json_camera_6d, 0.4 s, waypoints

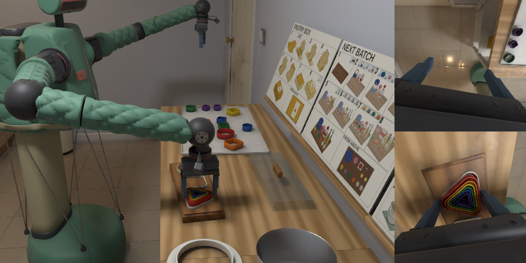R 8 194 1236, -1 93 38, -99 6 -16, 87. L 31 -518 2305, 0 93 38, -14 37 -92, 110. Base. Camera 704, 0 -93 -38
{"right": {"position": [0.008, 0.194, 1.236], "rotation": [0.172, 0.373, -0.912, -0.985, 0.060, -0.161], "gripper": 0.087}, "left": {"position": [0.031, -0.518, 2.305], "rotation": [0.990, 0.055, -0.129, -0.140, 0.375, -0.917], "gripper": 0.110}, "base": [0.000, 0.000, 0.000]}

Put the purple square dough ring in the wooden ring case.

{"right": {"position": [0.011, 0.141, 1.287], "rotation": [0.218, 0.362, -0.906, -0.976, 0.085, -0.201], "gripper": 0.047}, "left": {"position": [0.030, -0.518, 2.305], "rotation": [0.990, 0.055, -0.129, -0.140, 0.373, -0.917], "gripper": 0.110}, "base": [0.000, 0.000, 0.001]}
